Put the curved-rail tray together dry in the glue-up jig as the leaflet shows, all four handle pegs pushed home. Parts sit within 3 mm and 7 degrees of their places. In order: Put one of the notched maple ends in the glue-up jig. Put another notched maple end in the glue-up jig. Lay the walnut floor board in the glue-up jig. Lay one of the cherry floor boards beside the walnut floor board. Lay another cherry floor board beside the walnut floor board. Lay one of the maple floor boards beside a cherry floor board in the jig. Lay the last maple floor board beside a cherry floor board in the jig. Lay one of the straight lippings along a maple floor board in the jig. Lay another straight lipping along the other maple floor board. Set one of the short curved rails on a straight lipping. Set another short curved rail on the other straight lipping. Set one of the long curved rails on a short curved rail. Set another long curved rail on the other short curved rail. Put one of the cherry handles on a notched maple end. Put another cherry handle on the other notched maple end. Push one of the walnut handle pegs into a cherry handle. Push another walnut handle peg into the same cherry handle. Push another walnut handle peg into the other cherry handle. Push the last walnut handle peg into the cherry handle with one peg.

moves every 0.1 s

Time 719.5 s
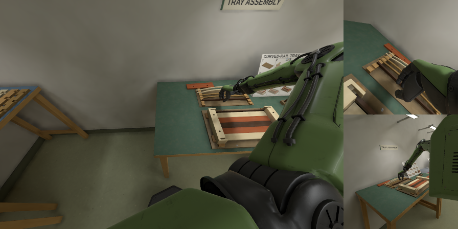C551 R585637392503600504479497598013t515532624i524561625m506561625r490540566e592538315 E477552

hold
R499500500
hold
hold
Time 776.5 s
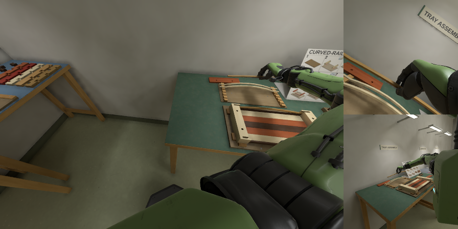C551 R634602405503587550509450586003t515538624i524556625m506556625r490538559e610550295 E477552

R499479498e500479500
R499483498e501481499
R499489499e501488499
hold
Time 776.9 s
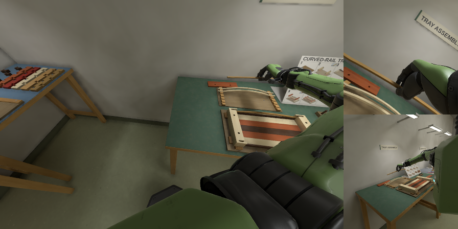C551 R634603405503587550509450586003t515538624i524556625m506556625r490538559e610552294 E477551

hold
hold
hold
hold
B500500499
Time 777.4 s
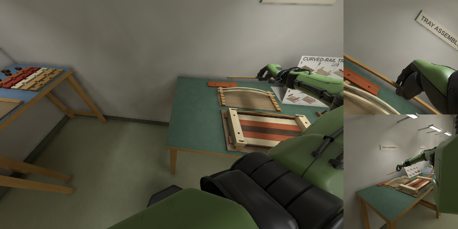C551 R634603405503587550509450586003t515538624i524556625m506556625r490538559e610552294 E477552

B499500492
B497500480
R501499499 B495500466
R503499498 B493500453
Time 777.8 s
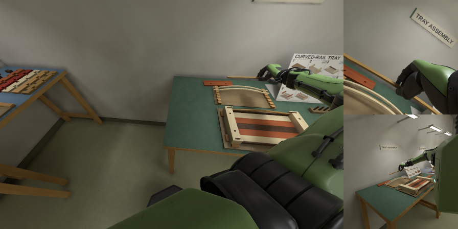C551 R634603405503587550509450586003t515538624i524556625m506556625r490538559e610552294 E477552

B491500443
R501499498 B490501434
B489501428
R500499498 B488501423
